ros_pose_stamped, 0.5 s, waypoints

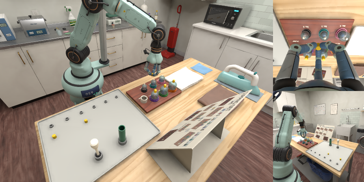R 378 322 136, -1 0 -100, 49 87 -1, 10, tips 0 -13 144, 11 6 144, -11 6 144. Base. Camera 872 -198 588, -60 47 -65, 60 80 4
pose: {position: {x: 0.3778, y: 0.3218, z: 0.1361}, orientation: {x: -0.255, y: -0.967, z: 0.002, w: 0.003}}
gripper: {position: 0.0096}
thumb: {thumb_x: 0.0000, thumb_y: -0.0134, thumb_z: 0.1441}
index: {index_x: 0.0106, index_y: 0.0062, index_z: 0.1436}
middle: {middle_x: -0.0111, middle_y: 0.0062, middle_z: 0.1437}
base: {forward: 0.0000, left: 0.0000, turn_left: 0.000}

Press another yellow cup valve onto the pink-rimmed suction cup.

pose: {position: {x: 0.3742, y: 0.4232, z: 0.1194}, orientation: {x: -0.255, y: -0.967, z: 0.002, w: 0.003}}
gripper: {position: 0.0000}
thumb: {thumb_x: 0.0000, thumb_y: 0.0032, thumb_z: 0.1335}
index: {index_x: -0.0108, index_y: -0.0060, index_z: 0.1280}
middle: {middle_x: 0.0109, middle_y: -0.0057, middle_z: 0.1280}
